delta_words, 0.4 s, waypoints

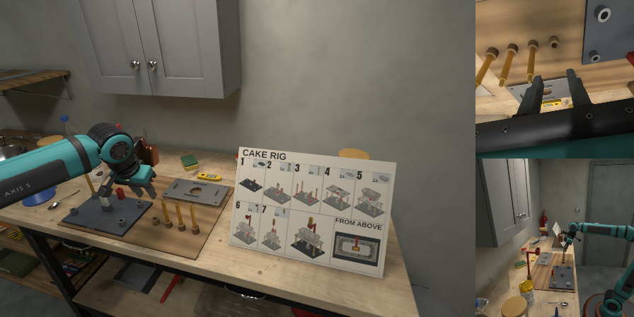R -305 464 622, 7 94 33, -97 -1 24, 36. Base. Camera 611, -2 49 87, 100 5 0

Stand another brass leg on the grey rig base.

R right 43 down 18 near 14 tipaway 0 B500500500
